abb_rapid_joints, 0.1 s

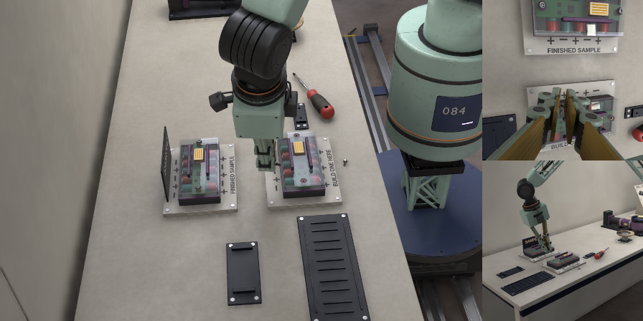R joints 43 36 98 -11 60 -117, 512 -522 98, -28 4 -96, -95 15 29, 8. Torso joints 39. Camera 1418 -556 933, -74 -1 -68, 4 100 -6
MoveAbsJ [42.7,35.9,98.1,-11.1,60.1,-116.8], vmax, fine, tool0;
g_MoveTo 7.8;
Set_torso [38.6];

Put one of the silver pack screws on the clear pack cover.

MoveAbsJ [38.3,39.7,93.4,-17.6,70.8,-97.4], vmax, fine, tool0;
g_MoveTo 0.0;
